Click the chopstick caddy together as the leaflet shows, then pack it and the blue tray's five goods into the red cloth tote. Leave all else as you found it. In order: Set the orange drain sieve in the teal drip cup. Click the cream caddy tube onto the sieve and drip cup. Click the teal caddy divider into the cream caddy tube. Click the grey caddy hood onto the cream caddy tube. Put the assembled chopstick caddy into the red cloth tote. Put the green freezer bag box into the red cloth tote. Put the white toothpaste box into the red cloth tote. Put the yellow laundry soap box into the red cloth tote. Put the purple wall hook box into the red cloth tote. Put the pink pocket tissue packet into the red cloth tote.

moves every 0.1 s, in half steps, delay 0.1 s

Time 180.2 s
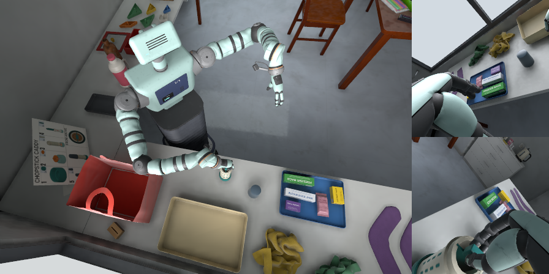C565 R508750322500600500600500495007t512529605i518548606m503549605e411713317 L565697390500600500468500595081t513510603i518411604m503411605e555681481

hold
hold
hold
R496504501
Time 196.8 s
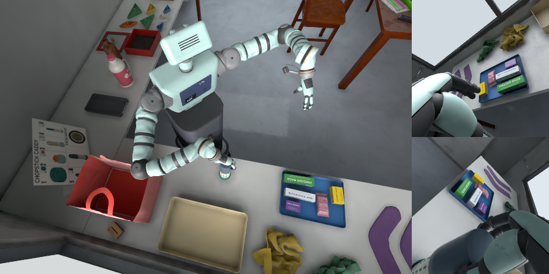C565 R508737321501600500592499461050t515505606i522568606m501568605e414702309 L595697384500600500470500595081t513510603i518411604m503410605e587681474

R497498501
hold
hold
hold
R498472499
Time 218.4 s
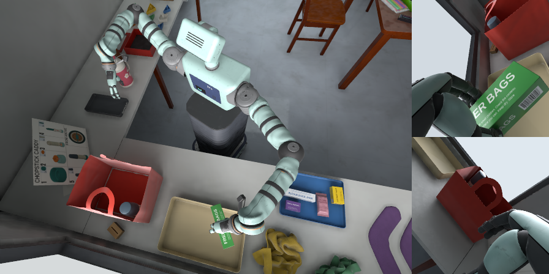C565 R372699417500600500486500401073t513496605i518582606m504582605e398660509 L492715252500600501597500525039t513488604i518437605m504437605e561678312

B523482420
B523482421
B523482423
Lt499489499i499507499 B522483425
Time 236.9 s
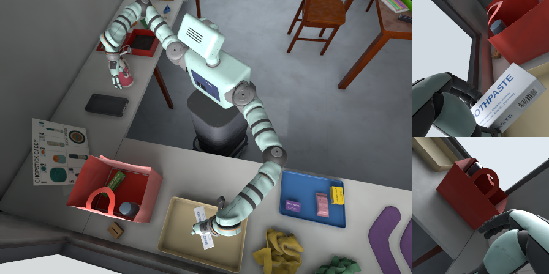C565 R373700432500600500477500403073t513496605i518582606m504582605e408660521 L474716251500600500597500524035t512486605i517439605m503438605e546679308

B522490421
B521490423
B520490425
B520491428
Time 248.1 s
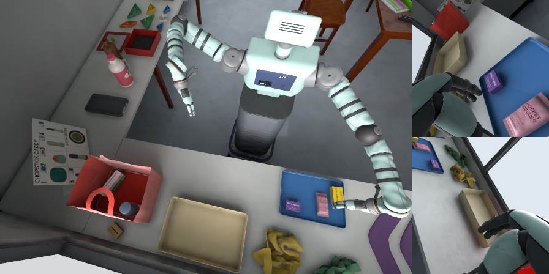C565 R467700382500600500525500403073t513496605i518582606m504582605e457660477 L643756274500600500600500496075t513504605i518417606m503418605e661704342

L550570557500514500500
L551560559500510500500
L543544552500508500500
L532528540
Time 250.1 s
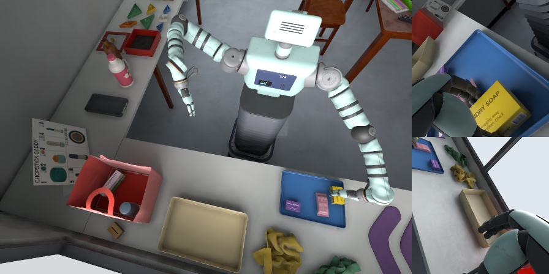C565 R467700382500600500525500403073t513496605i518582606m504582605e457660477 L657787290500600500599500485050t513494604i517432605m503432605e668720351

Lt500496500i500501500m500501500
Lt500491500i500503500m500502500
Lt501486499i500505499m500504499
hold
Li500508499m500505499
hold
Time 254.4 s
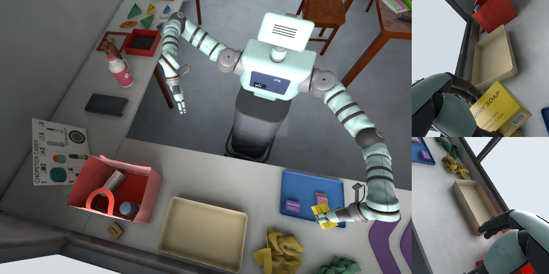C565 R455699388500600500515500401073t513496605i518582606m504582605e453660483 L596716259500600500596500526048t513493604i518433605m503432605e645690328

B535476439
B538474434
B541472430
B543470425
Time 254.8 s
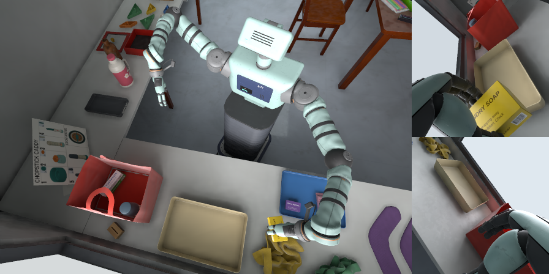C565 R431699401500600500497500400073t513496605i518582606m504582605e448660495 L546716248500600500600500508048t513493604i518433605m503432605e607689307

B544469423
B545469422
B545469421
B544469422
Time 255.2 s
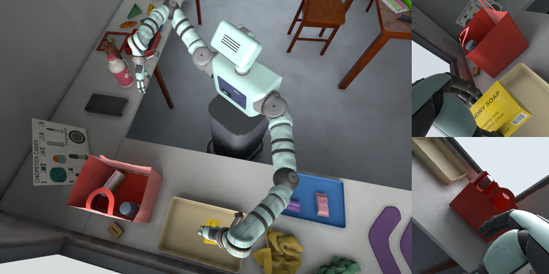C565 R405700424500600500473500404073t513496605i518582606m504582605e444660511 L481716248500600500599500484048t513493604i518433605m503432605e555689291

B543469424
B542470427
B540472431
B537475436
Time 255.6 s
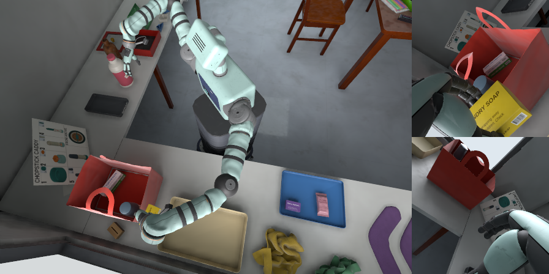C565 R386699453500600500451500413073t513496605i518582606m504582605e444660529 L417716264500600500592500461048t513493604i518433605m503432605e499689288

B534477441
B530480448
B526483456
B521486464
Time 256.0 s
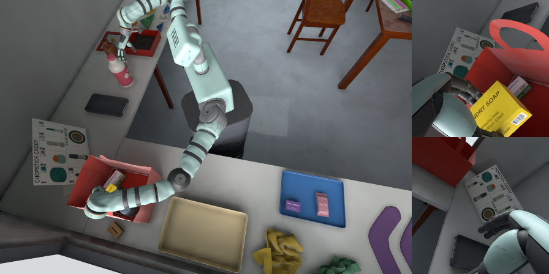C565 R375700478501600500436500423073t513496605i518582606m504582605e447660541 L371716287500600500584499445048t513493604i518433605m503432605e457689294

B516490472
B511493480
B506496490
hold
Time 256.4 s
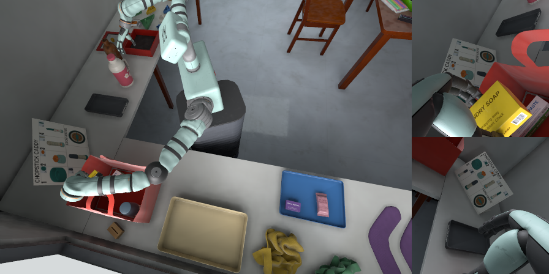C565 R372700491500600500429500430073t513496605i518582606m504582605e450660547 L351716301500600499578499438048t513493604i518433605m503432605e437689300

hold
hold
hold
hold
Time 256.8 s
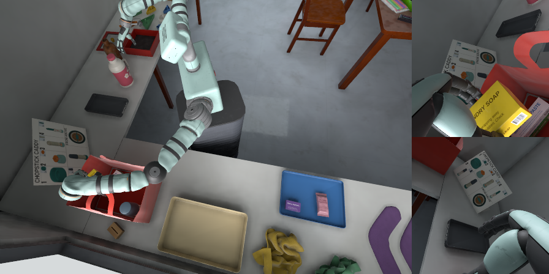C565 R373699491500600500429500430073t513496605i518582606m504582605e450660548 L351715301500600500578500437048t513493604i518433605m503432605e435689301

hold
hold
hold
hold
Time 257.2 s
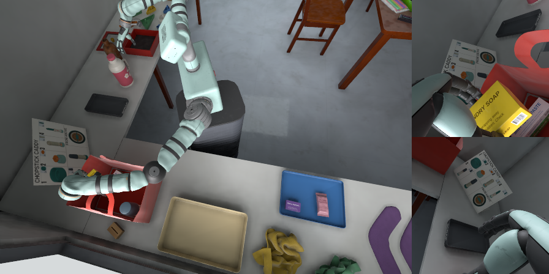C565 R372700491500600500429500430073t513496605i518582606m504582605e449660548 L350716302500600500578500437048t513493604i518433605m503432605e435689301

L486496516500492500500
L467504531500486500500
L458532538500488500500
L458564538500492500500
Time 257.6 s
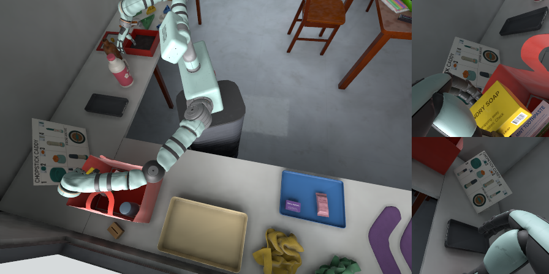C565 R372699491500600500429500430073t513496605i518582606m504582605e449660548 L347716304500600500581500442048t513493604i518433605m503432605e433690303

L471580528499494502500
L486588516
L495594507
L500598500
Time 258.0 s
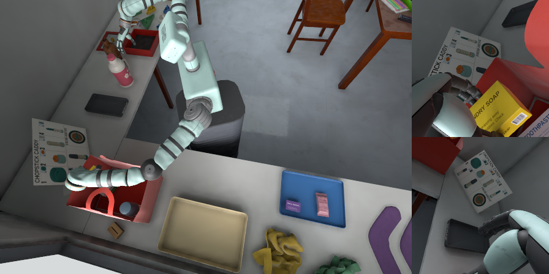C565 R372700491500600500429500430073t513496605i518582606m504582605e449660548 L339734311500600500584500445048t513493604i518433605m503432605e429698306

L502600501
L501598503
L501590503
L501576503
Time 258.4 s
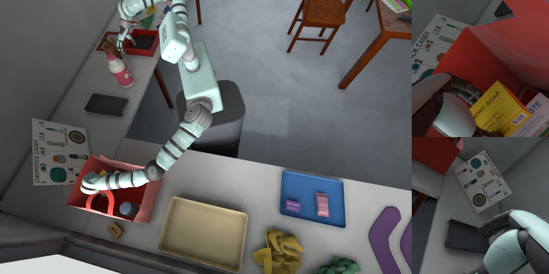C565 R372700491500600500429500430073t513496605i518582606m504582605e449660548 L339757311500600500584500445048t513493604i518433605m503432605e428710309

L502554501
L502534501
L502514501500500500500
hold
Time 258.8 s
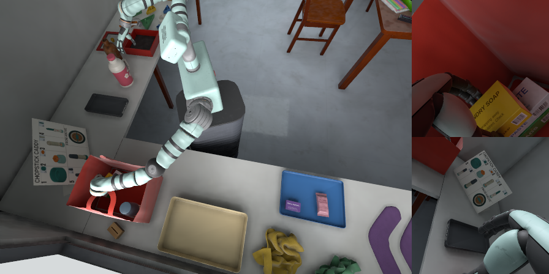C565 R372700491500600500429500430073t513496605i518582606m504582605e449660548 L338771311500600500584500445048t513493604i518433605m503432605e426716314

hold
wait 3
L503494499
hold
L504494501
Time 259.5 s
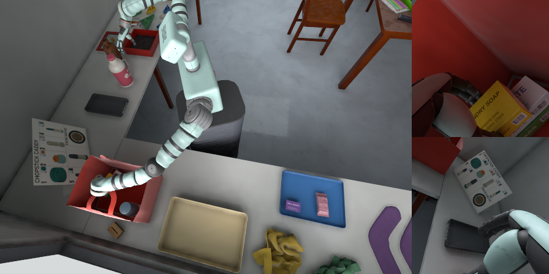C565 R372700491500600500429500430073t513496605i518582606m504582605e449660548 L338771311500600500584500445048t513493604i518433605m503432605e426716315

hold
hold
L502498501t500491500i499505500m501503500
Lt500497500i500502500m500501500
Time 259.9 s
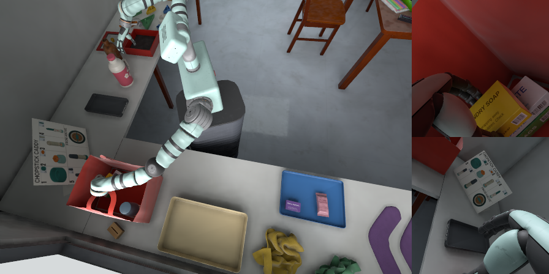C565 R372700491500600500429500430073t513496605i518582606m504582605e449660548 L338771311500600500584500445048t513493604i518433605m503432605e426716314

Lt500501500i500499500m500499500
L504496499t500501500
Lt500502500i500498500m500498500
L504492501t500502500i500498500m500497500
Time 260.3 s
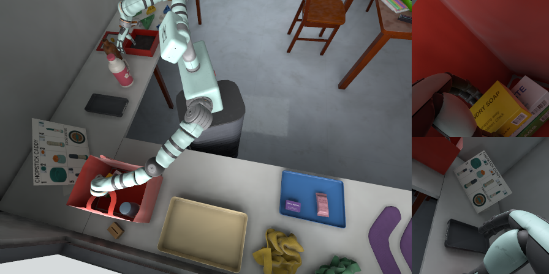C565 R372700491500600500429500430073t513496605i518582606m504582605e449660548 L338771311500600500584500445051t513494604i518431605m503431605e426716315

L504470501t500506500i500493500m500493500
L503444499t500509500i500489500m500489500e504472482
L502420501t500507500i500490500e508460479
L504402501e506454479
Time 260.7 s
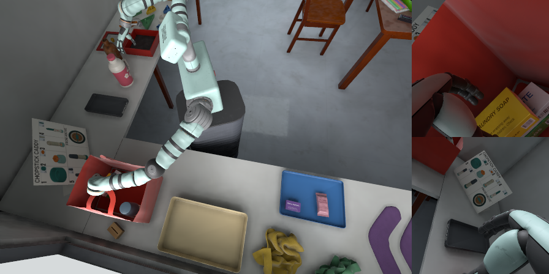C565 R372700491500600500429500430073t513496605i518582606m504582605e449660548 L338763311500600500584500445066t513501605i518423605m503422606e427713312

L504394501
L502392501t500499500
L502394501t500499500
L503394497500498500500
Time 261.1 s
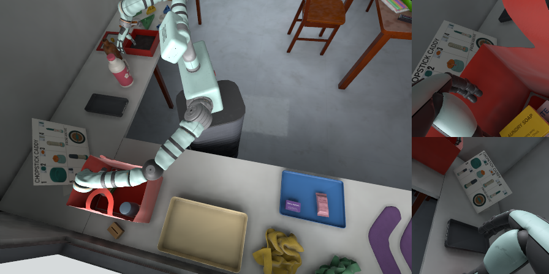C565 R372700491500600500429500430073t513496605i518582606m504582605e449660548 L338740311500600500584500445071t513503604i518419605m503419605e428703308

L506398483500492500500
L508410467500486500500
L512440462502482501500
L512470468502484501500
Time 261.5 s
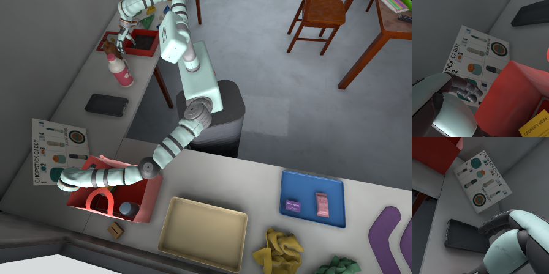C565 R372700491500600500429500430073t513496605i518582606m504582605e449660548 L339720306500600500588500452071t513502604i518419605m503419605e428692306

L509488480500490500500
hold
hold
hold
hold
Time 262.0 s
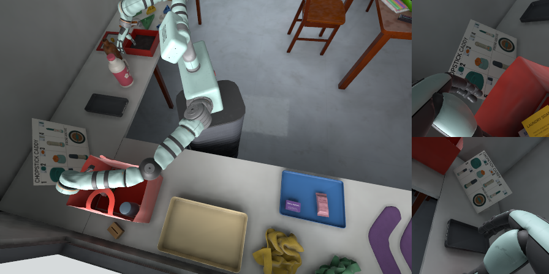C565 R372700491500600500429500430073t513496605i518582606m504582605e449660548 L340718303500600500591500458071t513502604i518419605m503419605e430690305

hold
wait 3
B499500502
B498500508
B496501517
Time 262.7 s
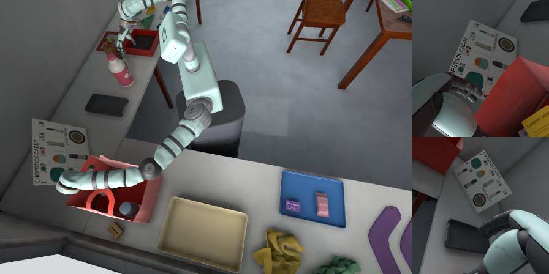C565 R372700491500600500429500430073t513496605i518582606m504582605e449660548 L341718302500600500591500458071t513502604i518419605m503419605e430690305

B493501526
B490501534
B488501542
B486501550
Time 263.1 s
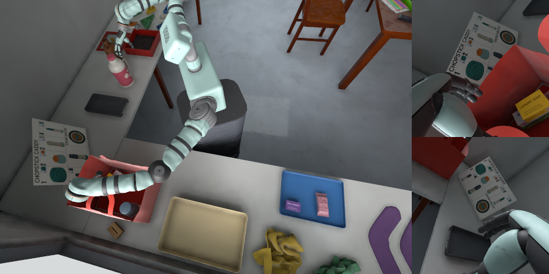C565 R370700483500600500434500424073t513496605i518582606m504582605e443660545 L353718292500600500594500465071t513502604i518419605m503419605e443690301

B484502557
B483502562
B481501567
B480501572
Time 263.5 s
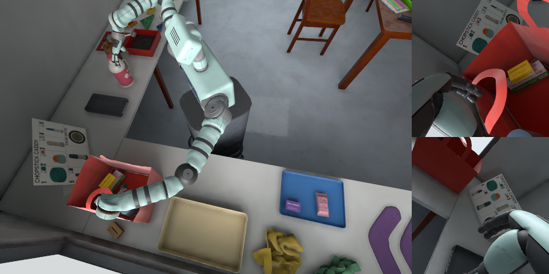C565 R369700464500600500449500414073t513496605i518582606m504582605e430660538 L385718273500600500598500482071t513502604i518419605m503419605e472690298

B479502575
B479502577
B478502579
B478502579
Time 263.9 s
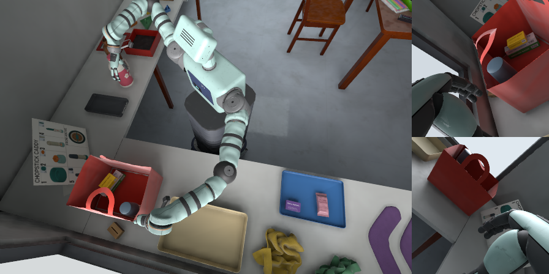C565 R372700438500600500470500405073t513496605i518582606m504582605e414660524 L432718257500600500600500505071t513502604i518419605m503419605e510690300

B478501578
B479501577
B479502575
B480502571
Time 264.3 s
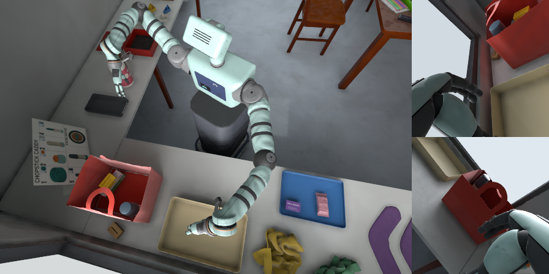C565 R382699413500600500494500400073t513496605i518582606m504582605e401660507 L484718251500600500596500529071t513502604i518419605m503419605e549690313

L501498503 B482501566
B483501560
B485501553
B487501547
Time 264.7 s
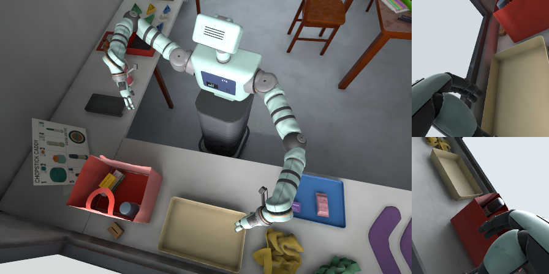C565 R395699394500600500515500401073t513496605i518582606m504582605e394660490 L528718257500600500588500548071t513502604i518419605m503419605e579690331

B489501540
B491501531
B494501523
B497501514
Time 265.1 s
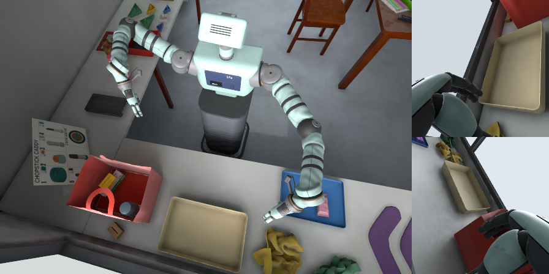C565 R404699384500600500527500404073t513496605i518582606m504582605e392660479 L554718265500600500581500559071t513502604i518419605m503419605e595690344

hold
hold
hold
hold
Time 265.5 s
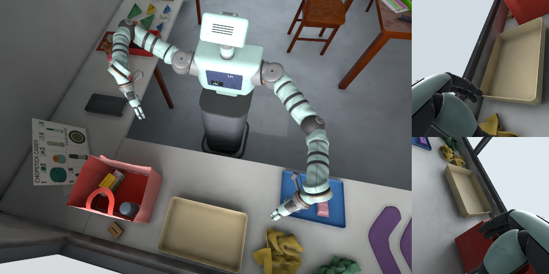C565 R406700382500600500529500404073t513496605i518582606m504582605e391660476 L558718267500600500579500561071t513502604i518419605m503419605e598690347

hold
hold
hold
hold
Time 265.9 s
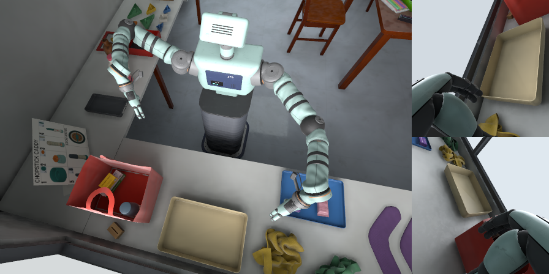C565 R406700382500600500529500404073t513496605i518582606m504582605e392660477 L558718267500600500579500561071t513502604i518419605m503419605e598690347

hold
hold
L525508501500492500500
L551522502500482500500
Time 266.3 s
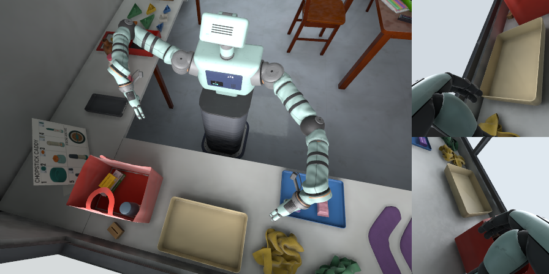C565 R406700382500600500529500404073t513496605i518582606m504582605e392660477 L558718267500600500579500561071t513502604i518419605m503419605e598690347

L563546504500472500500
L564568506500466500500
L562580510500466500500
L557584512500466500500
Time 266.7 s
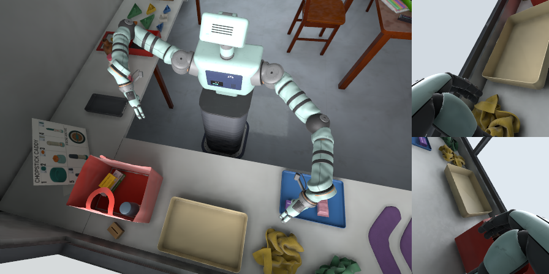C565 R406700382500600500529500404073t513496605i518582606m504582605e392660477 L571729267500600500566500575071t513502604i518419605m503419605e607695352

L550588514500468500500
L547590517498472499500
L546590519498472499500
L546590521500474500500
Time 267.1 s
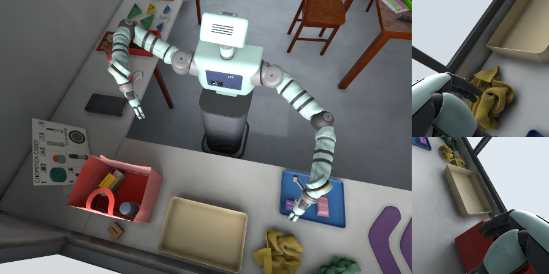C565 R406700382500600500529500404073t513496605i518582606m504582605e391660476 L582749269500600500546500589071t513502604i518419605m503419605e616702359

L546590521500478500500
L541586521500482500500e509526516
L533570521500486500500
L524548517500492500500
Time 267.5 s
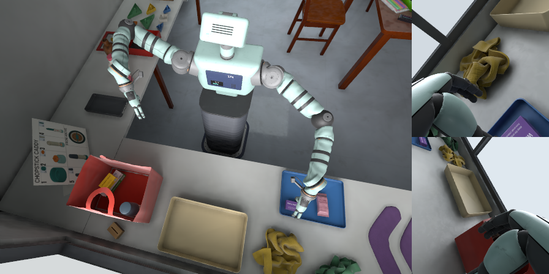C565 R406700382500600500529500404073t513496605i518582606m504582605e391660476 L592770274500600500529500596071t513502604i518419605m503419605e620708364

L513524511
hold
hold
hold
